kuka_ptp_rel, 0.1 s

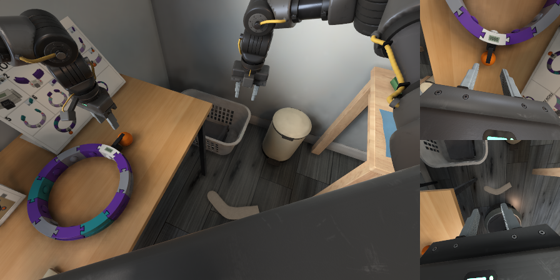R joints 98 30 -117 85 -68 9 -5, 581 -281 130, 0 0 -100, -50 -87 0, 48. L joints 99 20 -116 85 -68 11 114, 579 191 140, 0 0 -100, 66 75 0, 48. Torso joints 734. Head -16 58. Camera 117 -18 655, 51 -14 -85, -27 -96 0

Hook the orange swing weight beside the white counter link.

END
